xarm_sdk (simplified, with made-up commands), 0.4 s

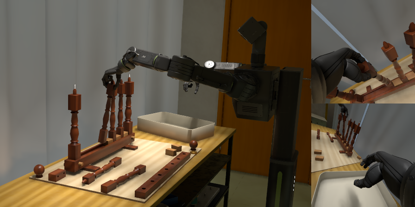R 493 -358 274, -1 40 -92, 77 59 25, 45, tips 13 11 105, 20 68 106, 5 68 106, -8 34 56, -18 33 50. L 667 292 362, 20 -8 -98, -98 -9 -19, 26, tips 13 -18 105, 20 -56 106, 5 -57 105, -9 -36 47, -18 -35 42. Base. Camera -299 1967 658, 39 -90 -19, -91 -41 4
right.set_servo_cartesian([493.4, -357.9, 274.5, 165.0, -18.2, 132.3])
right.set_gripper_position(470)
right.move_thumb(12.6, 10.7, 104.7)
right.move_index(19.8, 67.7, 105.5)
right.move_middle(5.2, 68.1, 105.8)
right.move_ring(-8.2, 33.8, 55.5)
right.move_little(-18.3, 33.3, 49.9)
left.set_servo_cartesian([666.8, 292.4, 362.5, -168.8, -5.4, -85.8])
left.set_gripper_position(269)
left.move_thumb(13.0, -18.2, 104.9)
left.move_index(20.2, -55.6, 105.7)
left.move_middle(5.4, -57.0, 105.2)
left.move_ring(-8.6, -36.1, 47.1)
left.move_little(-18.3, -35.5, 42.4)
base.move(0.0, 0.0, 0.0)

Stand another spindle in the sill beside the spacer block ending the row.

right.set_servo_cartesian([493.4, -358.0, 274.5, 165.0, -18.2, 132.3])
right.move_thumb(12.6, 10.8, 104.7)
right.move_index(19.8, 67.9, 105.5)
right.move_middle(5.2, 68.2, 105.8)
right.move_ring(-8.2, 33.9, 54.9)
right.move_little(-18.1, 33.3, 50.0)
left.set_servo_cartesian([661.8, 288.4, 351.5, -168.6, -5.7, -85.7])
left.set_gripper_position(111)
left.move_thumb(14.9, -32.3, 101.8)
left.move_index(18.8, -46.6, 103.2)
left.move_middle(5.2, -51.5, 103.6)
left.move_ring(-8.9, -35.5, 47.1)
left.move_little(-18.0, -35.5, 42.3)
